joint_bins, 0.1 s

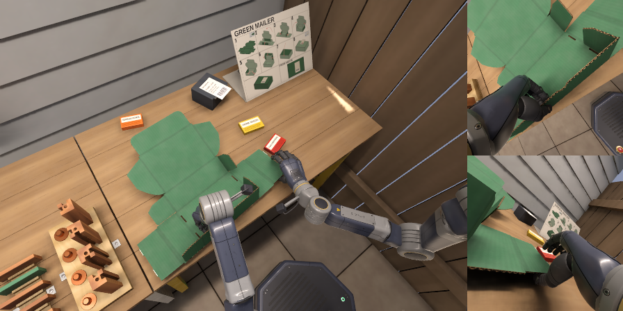R joints -52 -2 21 90 -72 -54 81, 522 -142 38, 57 -23 -79, 74 -29 61, 59, tips 15 10 125, 21 83 126, 4 84 125, -12 84 122, -28 86 109. L joints 29 40 -47 86 28 -101 15, 491 175 76, -43 4 -90, -89 13 43, 0, tips 16 -39 124, 21 -53 126, 4 -52 124, -12 -48 121, -28 -50 110. Torso joints 621. Base. Camera 330 335 896, 33 -39 -86, -67 -74 7

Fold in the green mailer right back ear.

128 129 128 128 128 129 127 154 128 128 128 128 128 128 128 128 128 128 128 128 128 128 128 134 118 124 136 119 137 126 0 128 128 128 128 129 127 128 128 128 128 127 128 128 128 128 128 128 128 128
